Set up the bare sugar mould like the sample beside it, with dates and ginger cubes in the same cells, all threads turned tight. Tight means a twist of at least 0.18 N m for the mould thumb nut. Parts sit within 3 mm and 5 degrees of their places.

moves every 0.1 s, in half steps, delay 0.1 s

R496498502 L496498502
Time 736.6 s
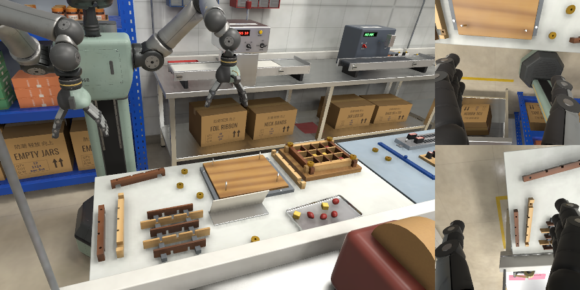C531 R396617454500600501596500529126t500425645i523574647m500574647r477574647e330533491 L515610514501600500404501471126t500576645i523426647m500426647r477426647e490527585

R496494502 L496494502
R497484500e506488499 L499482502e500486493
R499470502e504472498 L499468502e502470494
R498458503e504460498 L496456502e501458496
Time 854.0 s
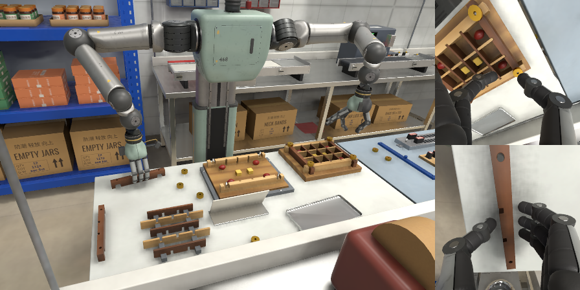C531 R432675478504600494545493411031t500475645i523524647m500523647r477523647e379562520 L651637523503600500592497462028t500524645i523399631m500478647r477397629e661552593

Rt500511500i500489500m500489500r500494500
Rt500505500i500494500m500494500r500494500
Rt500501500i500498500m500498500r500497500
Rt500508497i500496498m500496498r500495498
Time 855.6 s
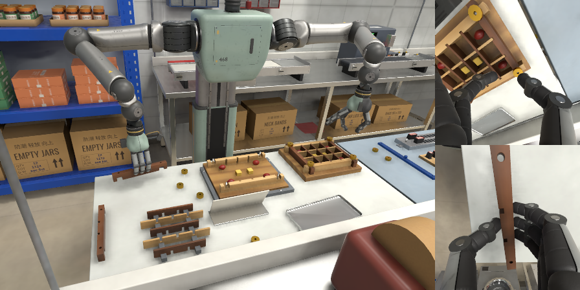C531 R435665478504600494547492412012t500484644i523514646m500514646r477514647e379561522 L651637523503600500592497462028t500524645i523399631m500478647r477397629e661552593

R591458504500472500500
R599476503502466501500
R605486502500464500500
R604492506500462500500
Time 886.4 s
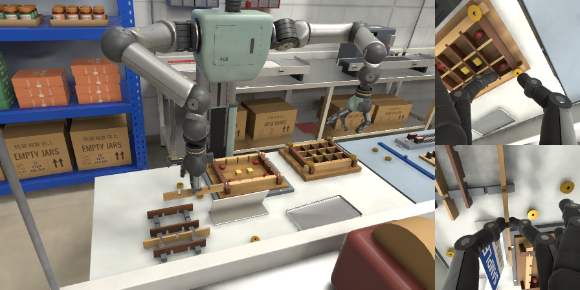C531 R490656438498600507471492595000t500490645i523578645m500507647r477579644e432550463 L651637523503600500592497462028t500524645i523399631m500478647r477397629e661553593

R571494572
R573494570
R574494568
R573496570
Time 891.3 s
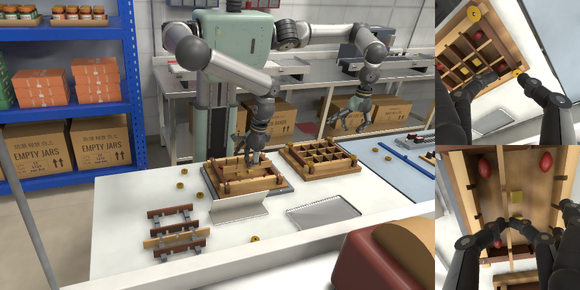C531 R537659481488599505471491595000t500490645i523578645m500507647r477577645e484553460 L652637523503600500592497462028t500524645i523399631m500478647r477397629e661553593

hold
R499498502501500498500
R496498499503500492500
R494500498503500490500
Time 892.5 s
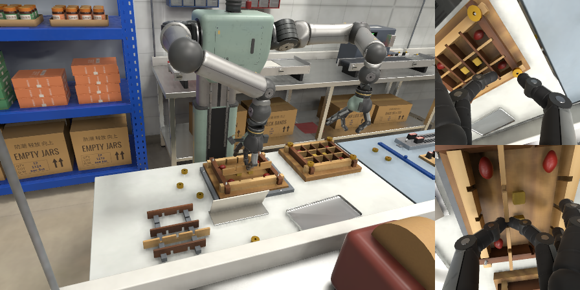C531 R537661480493599507471491595000t500490645i523578645m500507646r477577645e479554459 L652637523503600500592497462028t500524645i523399631m500478647r477397629e661553593

R496504505
R498504503499500502500
R500504500
R501506498500500503500
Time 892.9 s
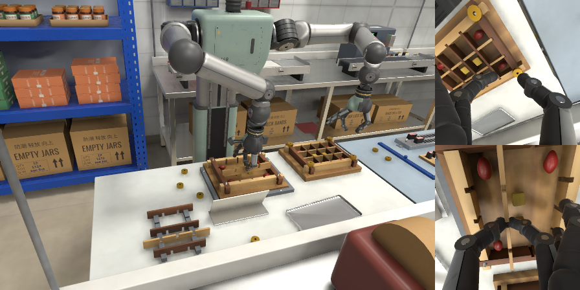C531 R536662480492599506471491595000t500490645i523578645m500507646r477577645e480555459 L652637523503600500592497462028t500524645i523399631m500478647r477397629e661553593

R499508502499500504500
R498508503
R497508500
R497510500
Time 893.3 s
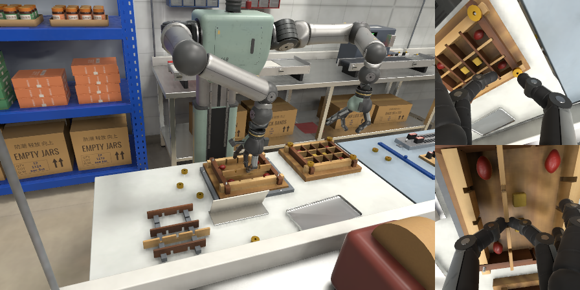C531 R537664480490599506471491595000t500490645i523578645m500507646r477577645e482556459 L652637523503600500592497462028t500524645i523399631m500478647r477397629e661553593

R496510502
R496510502
R499510502
R499508502
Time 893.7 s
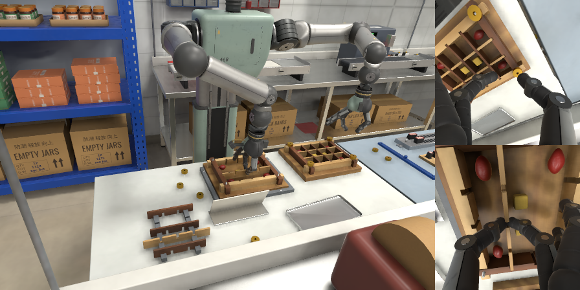C531 R536666480490599506471491595000t500490645i523578645m500507646r477577645e483558459 L652637523503600500592497462028t500524645i523399631m500478647r477397629e661553593

R499506502
R497504500
hold
hold
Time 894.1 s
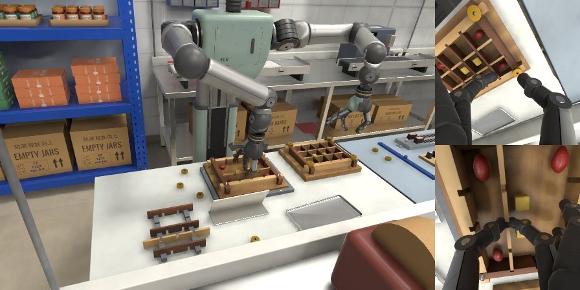C531 R537668480490599506471491595000t500490645i523578645m500507646r477577645e483559460 L652637523503600500592497462028t500524645i523399631m500478647r477397629e661553593

Rt500506497m500490496
Rt500501500m500499500
Rt500499500m500501500
Rt500499500
Rt500499500
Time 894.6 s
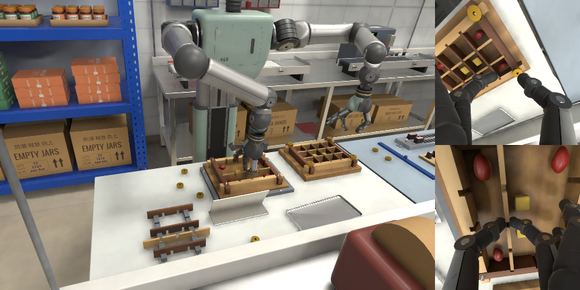C531 R537668480490599506471491595002t500489645i523578645m500509647r477577645e483559459 L652637523503600500592497462028t500524645i523399631m500478647r477397629e661553593

Rt500499500m500500499
Rt500495499i500502499m500505499r500502499
Rt500494500i500512493m500506500r500513493
Rt500495500i500517491m500505500r500514492
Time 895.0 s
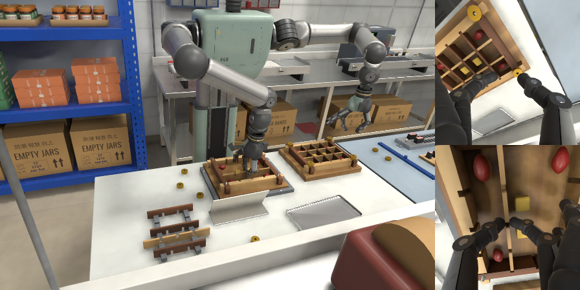C531 R536668480490599506471491595007t500487645i523579644m500511646r477578645e483559459 L652637523503600500592497462028t500524645i523399631m500478647r477397629e661553593

Rt500499500i500516490m500502500r500514492
R499488502i500512491r500513491
R499468502t500501500i500504496r500511492
R494446495t500497500m500503500r500508494
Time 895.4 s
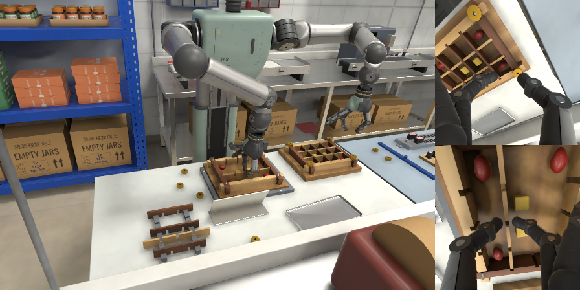C531 R537667480490599506471491595013t500484645i523595636m500514646r477596634e483558459 L652637523503600500592497462028t500524645i523399631m500478647r477397629e661553593

R485434487501500498500
R472434467e459446495
R454442444501500498500i500505496r500501499e447430498
R439458424500500497500r500502498e431442499
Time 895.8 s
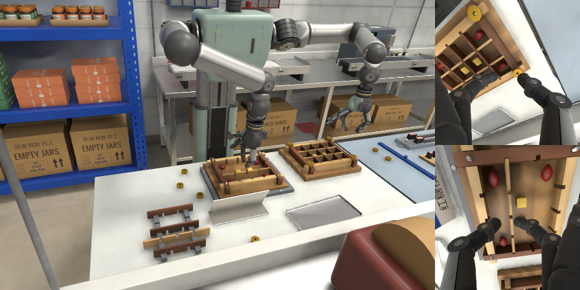C531 R533653475491599506471491595018t500481645i523595636m500517646r477601631e476549459 L652637523503600500592497462028t500524645i523399631m500478647r477397629e661553593

R430474412e424468499
R428486405501500498500i500504497e428484500
R426494402501500498500i500504496e433500501
R426498402500500497500i500504496e439508503
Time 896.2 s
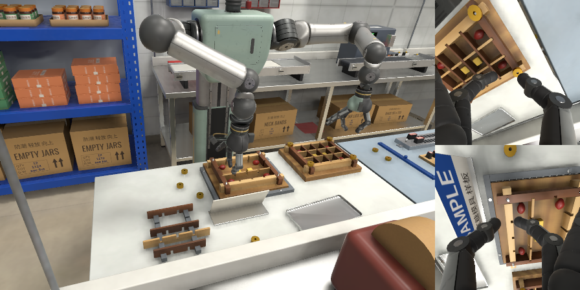C531 R518648455493599507471491595018t500481645i523599632m500517646r477601631e461540459 L651637522503600500592497462028t500524645i523399631m500478647r477397629e661553593

R425500403500500497500
R425498403
R426498404501500498500
R426500404
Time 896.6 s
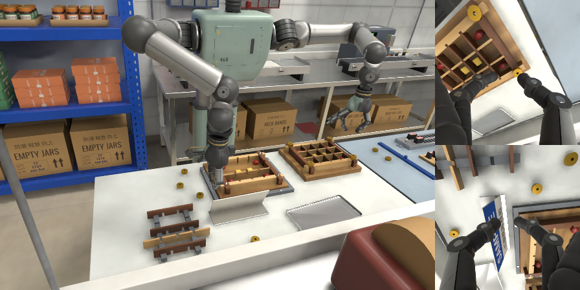C531 R501648434495600508470491595019t500481645i523602629m500517646r477601631e448541460 L651637523503600500592497462028t500524645i523399631m500478647r477397629e661553593

R425502403500500497500
R430510409
R434520415498500499500
R447532430498500499500e520548490
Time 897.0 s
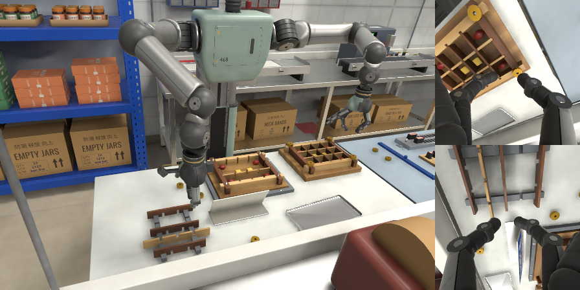C531 R485650413496600509470491595019t500481645i523602629m500517646r477601631e446544460 L651637523503600500592497462028t500524645i523399631m500478647r477397629e661553593

R464544451500500497500
R476546472
R488536489
R497524498
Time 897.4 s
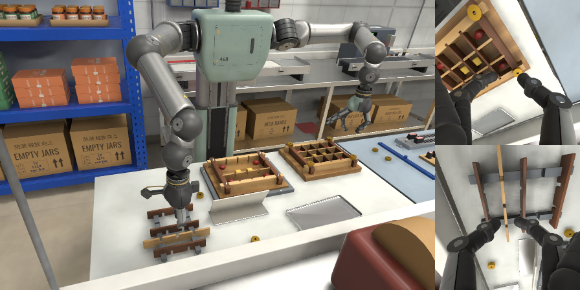C531 R478659403498600509470491595019t500481645i523602629m500517646r477601631e451553458 L651637522503600500592497462028t500524645i523399631m500478647r477397629e661553593

hold
hold
hold
R496514502498500499500
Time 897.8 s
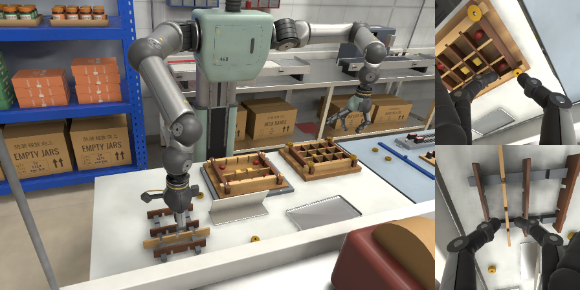C531 R478662403498600509470491595019t500481645i523602629m500517646r477601631e452555458 L651637523503600500592497462028t500524645i523399631m500478647r477397629e661553593

R493532503e502534501
R492542504
R494542501
R497534500
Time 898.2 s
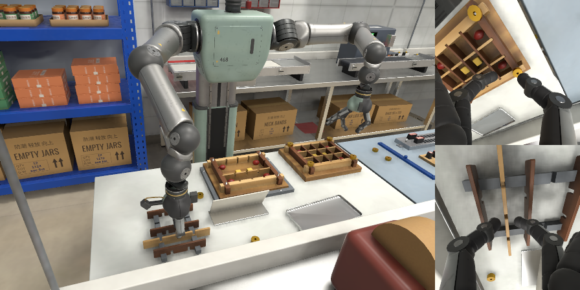C531 R477669403498600508470492595019t500481645i523602629m500517646r477601631e451560458 L651637523503600500592497462028t500524645i523399631m500478647r477397629e661553593

R498526503
hold
R499502502
Rt500501500m500499500r500502498
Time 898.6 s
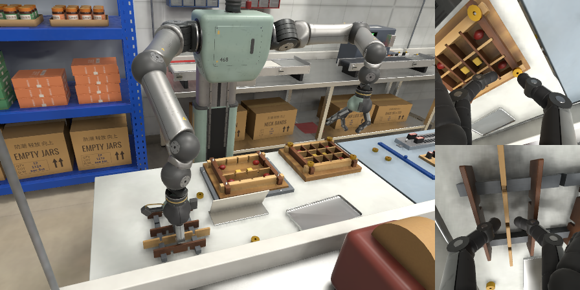C531 R477673403498600508470492595019t500481645i523602629m500517646r477601631e453564458 L652637523503600500592497462028t500524645i523399631m500478647r477397629e661553593

Rt500505500m500495500
hold
R498498503m500495500
Rt500505500m500495500
Rm500495500
